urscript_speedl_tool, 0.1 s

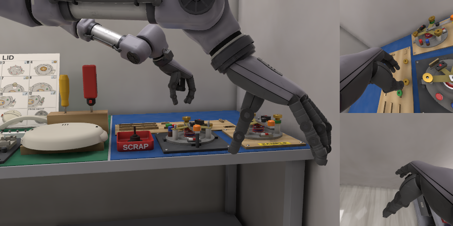R 151 140 492, 0 100 0, 95 0 -30, 96, tips 15 -12 123, 26 105 124, 5 106 125, -16 106 122, -40 102 103. L 37 152 1132, 0 100 -1, -82 0 -58, 34, tips 15 -22 124, 23 -71 125, 5 -71 125, -11 -40 66, -27 -38 59. Base. Camera 253, 0 17 99, 100 1 0

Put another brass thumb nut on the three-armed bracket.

speedl(in_tool([0.000, 0.000, 0.000, 0.00, 0.00, 0.00]), a=5) # right
rq_move(0) # right
set_thumb([0.000, 0.000, 0.000]) # right
set_index([0.000, 0.000, 0.000]) # right
set_middle([0.000, 0.000, 0.000]) # right
set_ring([0.000, 0.000, 0.000]) # right
set_little([0.000, 0.000, 0.000]) # right
speedl(in_tool([-0.028, -0.025, 0.037, -0.05, 0.04, -1.66]), a=5) # left
rq_move(166) # left
set_thumb([0.000, 0.000, 0.000]) # left
set_index([0.000, 0.000, 0.000]) # left
set_middle([0.000, 0.000, 0.000]) # left
set_ring([0.000, 0.000, 0.000]) # left
set_little([0.000, 0.000, 0.000]) # left
set_base([0.000, 0.000, 0.00])
